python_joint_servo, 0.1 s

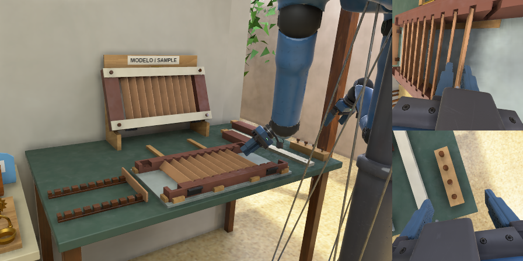R joints 38 -7 128 19 -95 -32, 420 -390 181, 52 0 -85, 0 -100 0, 94. L joints -42 19 66 -44 -102 38, 484 56 61, 26 69 -68, 10 -72 -69, 19. Torso joints 776. Base. Camera -621 845 558, 86 -42 -30, -42 -90 5
right.servo_j([0.661, -0.128, 2.230, 0.328, -1.650, -0.562])
right.gripper.move(0.094)
left.servo_j([-0.735, 0.331, 1.155, -0.776, -1.782, 0.671])
left.gripper.move(0.019)
torso.move(0.776)
base.move(0.000, 0.000, 0.000)

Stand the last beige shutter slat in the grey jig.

right.servo_j([0.658, -0.131, 2.235, 0.326, -1.650, -0.560])
left.servo_j([-0.670, 0.226, 1.368, -0.755, -1.787, 0.580])
